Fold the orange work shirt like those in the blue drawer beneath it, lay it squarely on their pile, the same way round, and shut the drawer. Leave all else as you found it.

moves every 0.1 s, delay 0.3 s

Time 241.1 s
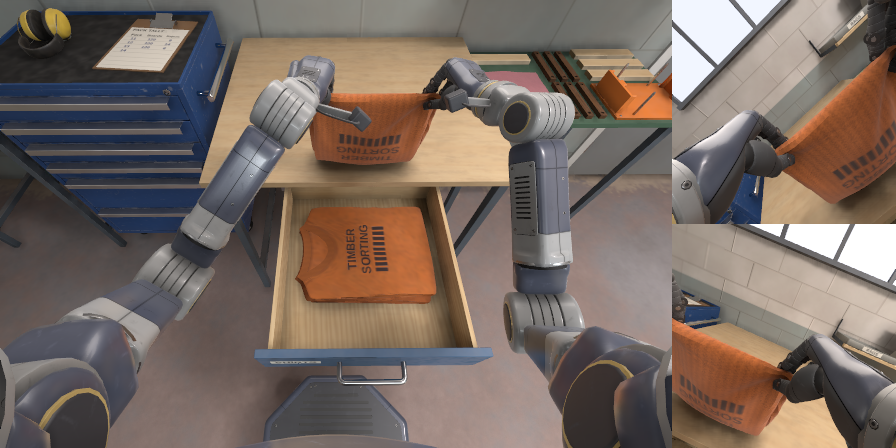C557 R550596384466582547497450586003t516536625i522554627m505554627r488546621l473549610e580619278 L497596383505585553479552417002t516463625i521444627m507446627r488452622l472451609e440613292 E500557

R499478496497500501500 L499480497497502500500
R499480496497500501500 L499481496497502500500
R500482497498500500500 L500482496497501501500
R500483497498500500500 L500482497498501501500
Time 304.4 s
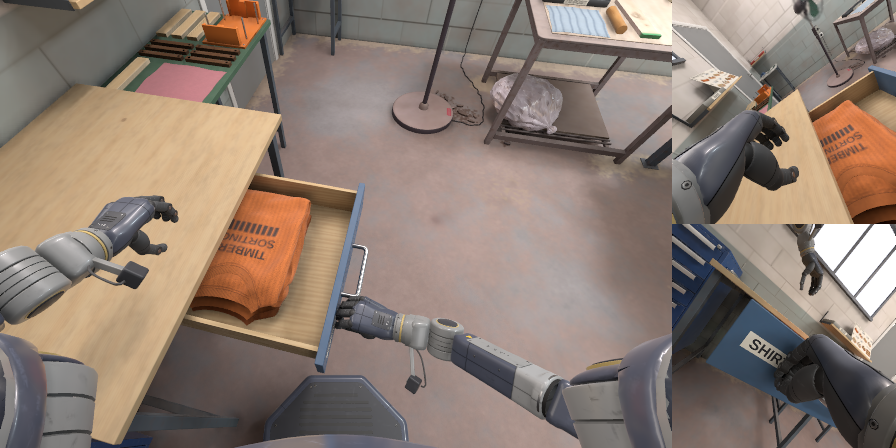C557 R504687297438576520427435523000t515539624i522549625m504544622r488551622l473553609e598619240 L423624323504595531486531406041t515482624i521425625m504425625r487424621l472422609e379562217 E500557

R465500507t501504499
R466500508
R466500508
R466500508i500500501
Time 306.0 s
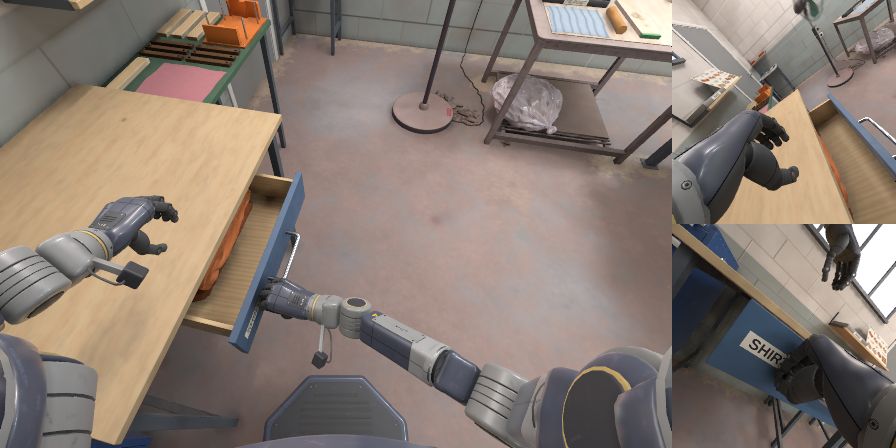C557 R458687308438576520428435523000t515539623i521549625m504543621r488550622l473553609e565632252 L423624323504595531486531406041t515482624i521425625m504425625r487424621l472422609e379562217 E500557

R469500508
R471500507m499508504
R473499506
R475499506t500503499
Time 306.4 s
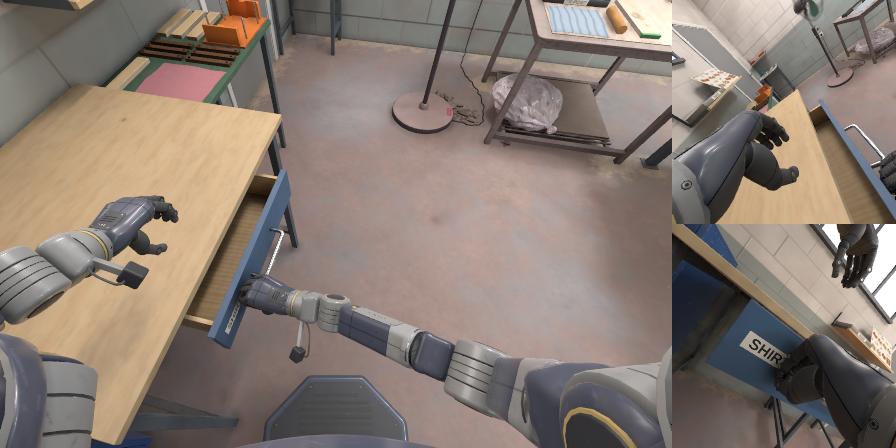C557 R446687310438576520428435523000t515539623i521549625m504544621r488550622l473553609e558631262 L423624323504595531486531406041t515482624i521425625m504425625r487424621l472422609e379562217 E500557

R477499505
R481499504
R484499503
hold
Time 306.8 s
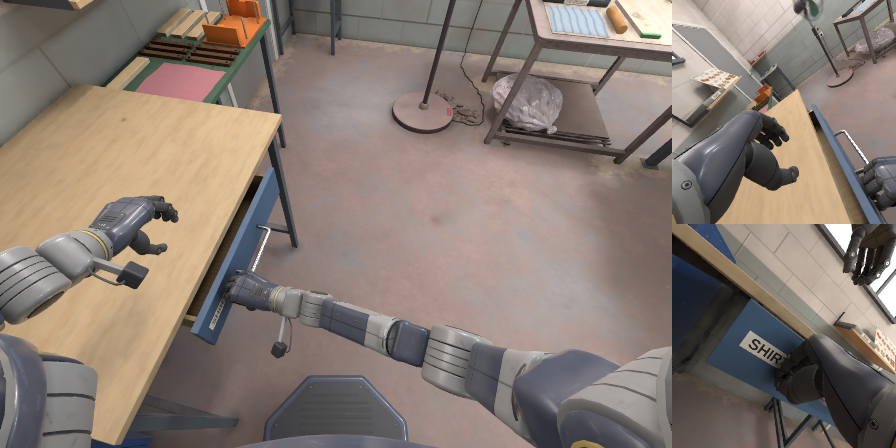C557 R437687312438576519428435523000t515539623i521549625m504544622r488550622l473553609e549629267 L423624323504595531486531406041t515482624i521425625m504425625r487424621l472422609e379562217 E500557

hold
hold
R490499502i500501500
R485499503
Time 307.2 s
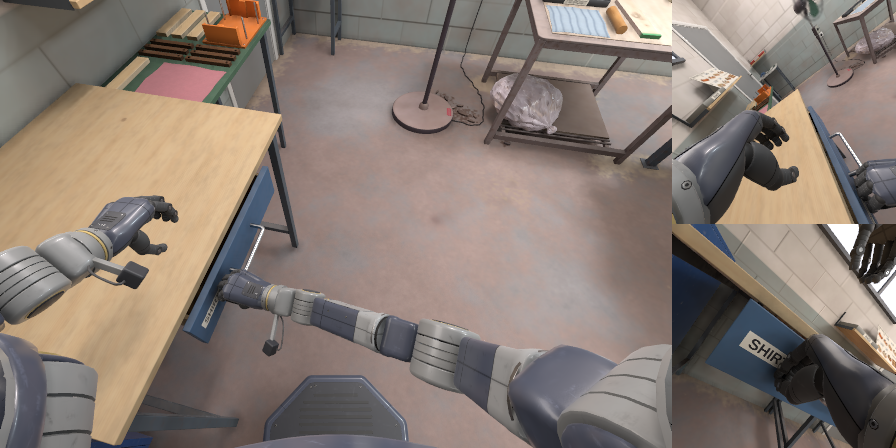C557 R434687313438576519428435523000t515539623i521549625m504544622r488550622l473553609e544627269 L423624323504595531486531406041t515482624i521425625m504425625r487424621l472422609e380562217 E500557

R483499503
R483499503
R485499503
R486499503
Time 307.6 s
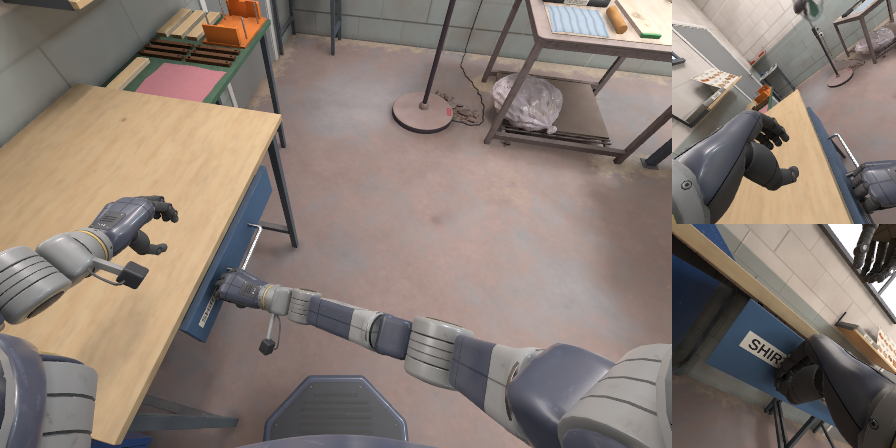C557 R431687314438576520428435523000t515539623i521549624m504544622r488550622l473553609e542627270 L423624323504595531486531406041t515482624i521425625m504425625r487424621l472422609e379562217 E500557

R487499502
R488499502
R490499502
R491499501
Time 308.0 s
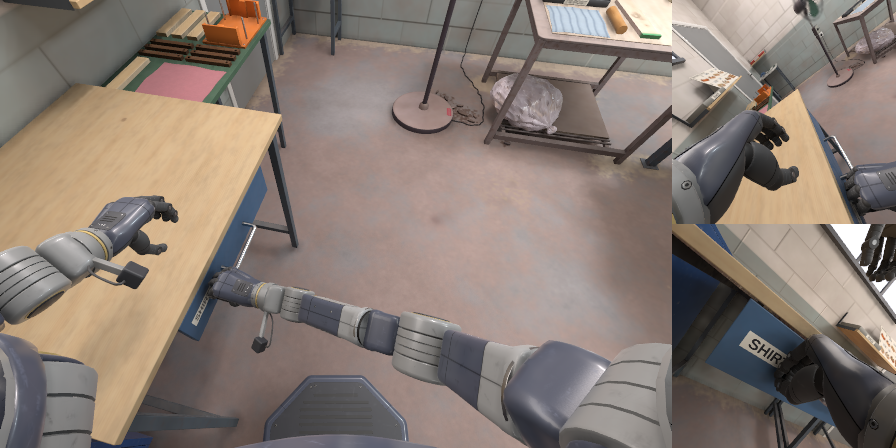C557 R428687315438576520428435523000t515539623i521549624m504544622r488550622l473553609e537625272 L423624323504595531486531406041t515482624i521425625m504425625r487424621l472422609e380562217 E500557

hold
hold
hold
R499499500
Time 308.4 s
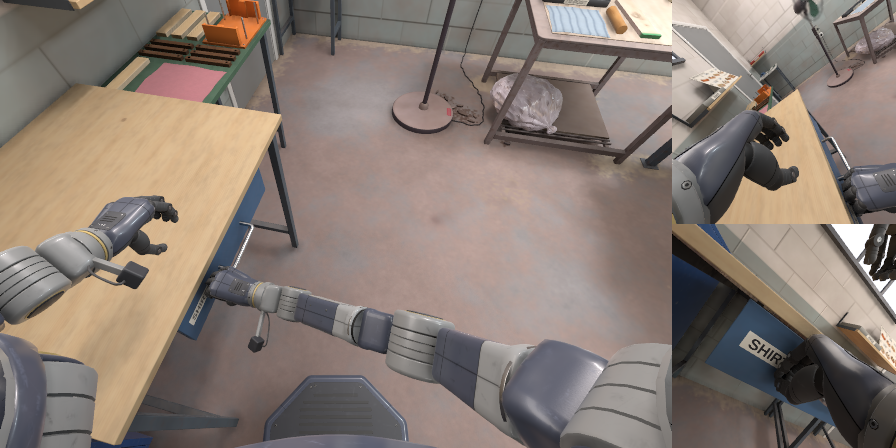C557 R426687315438576520428435523000t515539623i521549624m504543622r488550622l473553609e534624272 L423624323504595531486531406041t515482624i521425625m504425625r487424621l472422609e379562217 E500557

R507499498
R514498497t500501500i500502501m499508503r500502500l499501500
R520497495t500496500i501506501m499508502r500505500l499505500
R523496494500500499500t501493501i501508501m500507501r500507500l499506500
R523495494500501499500t500493501i500508500m501507500r500507500l500507500
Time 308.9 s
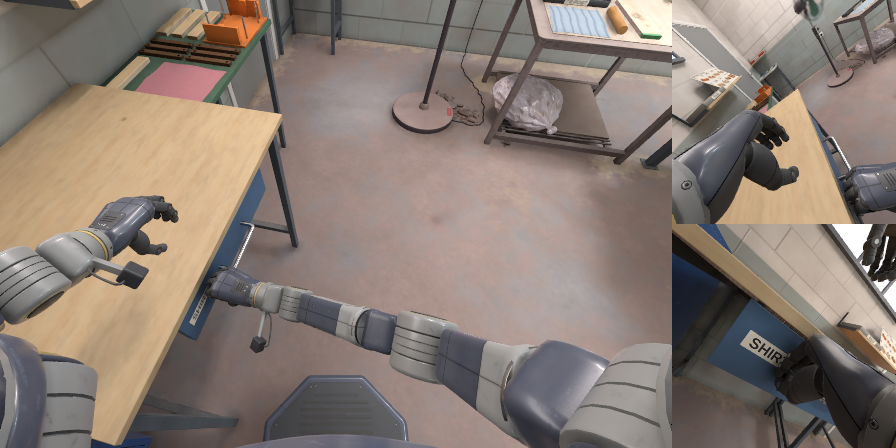C557 R428687314438576519427435523000t515540623i522551625m504548624r488551622l473553609e538625271 L423625322505595531486531406041t515482624i521425625m504425625r487424621l472422609e380562216 E500557

R523493494499503498500t500494501i499507500m501506500r500506500l500507500
R522491494499505497500t500495501i499505500m500505500r500505500l500506500
R522487495499506497500t500495500i500505500m500506500r500506500l500506500
R523483496499506497500i500504500
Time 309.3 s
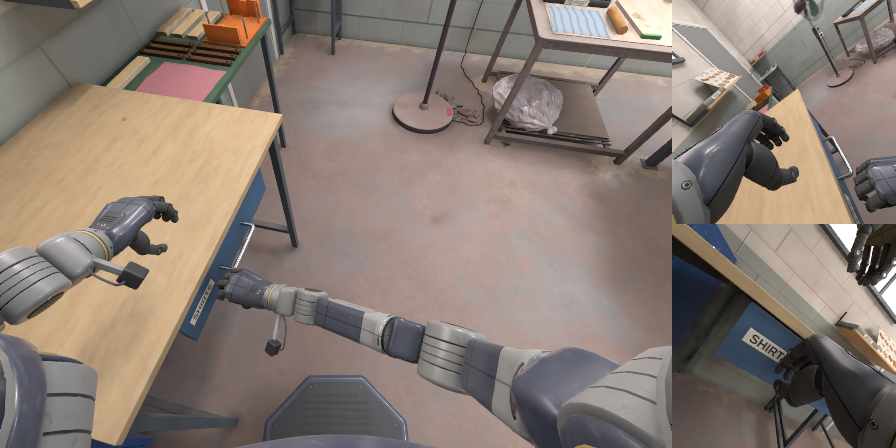C557 R437686312439577520427436523009t515534623i522558626m503557626r488557622l472559609e549628268 L423624322504595531486531406041t515482624i521425625m504425625r487424621l472422609e380562216 E500557

R523481497499506497500t500495500i500505500m500506500r500506500l500506500
R523480497498507497500m500504500l500504500
R522482496498507496500t500494501i500506500m500506500r500507500l500507500
R522484496498506496500t500497501i500503500m500503500r500504500l500504500
